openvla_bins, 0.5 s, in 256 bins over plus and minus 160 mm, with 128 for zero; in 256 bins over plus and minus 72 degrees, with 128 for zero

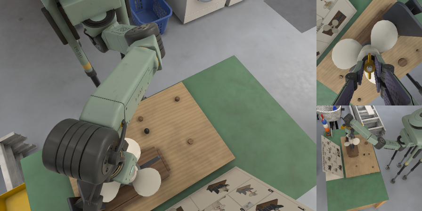R -87 158 453, 2 42 91, -95 -27 15, 20. Base. Camera 736, -2 -42 -91

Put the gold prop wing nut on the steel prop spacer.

128 129 129 130 167 212 4 128 128 128
